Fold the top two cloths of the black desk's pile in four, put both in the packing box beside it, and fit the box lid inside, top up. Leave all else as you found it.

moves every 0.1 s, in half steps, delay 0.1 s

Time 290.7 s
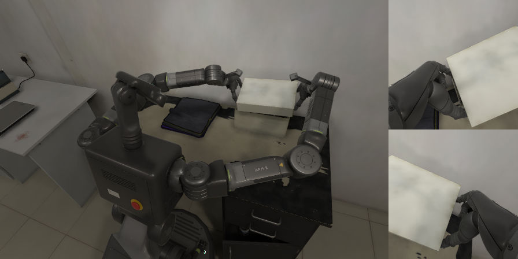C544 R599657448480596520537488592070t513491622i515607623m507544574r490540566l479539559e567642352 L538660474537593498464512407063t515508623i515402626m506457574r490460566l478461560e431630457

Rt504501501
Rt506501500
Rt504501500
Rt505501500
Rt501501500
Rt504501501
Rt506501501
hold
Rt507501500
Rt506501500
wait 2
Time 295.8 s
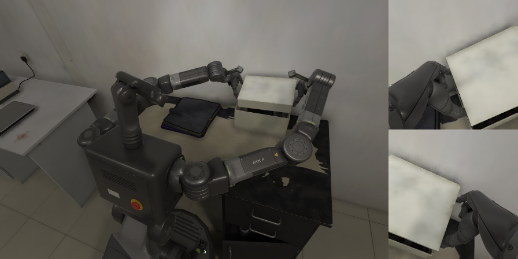C544 R602660459480596520538489592070t513491623i515607623m507544574r490540566l479539559e564642364 L541664486537593496462511408064t515507623i515399625m506457574r490460566l478461560e435634455

Rt504501500 Li502490496
Rt505501500
R492498502t504501500i501504498 Li502491496
Rt506501501
hold
Rt505501501 Li502490496
Rt506501500
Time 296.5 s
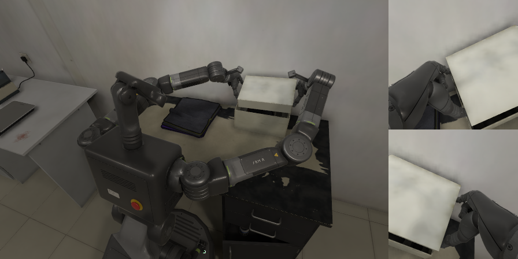C544 R602661459481596520538488592070t513491623i515607623m507544574r490540566l479539559e564642364 L541664486537593496462511408065t516507623i515396624m506457574r490460566l478461560e435634455

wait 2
Rt505501500
hold
Rt506501501
hold
Li502494498
Rt501501500
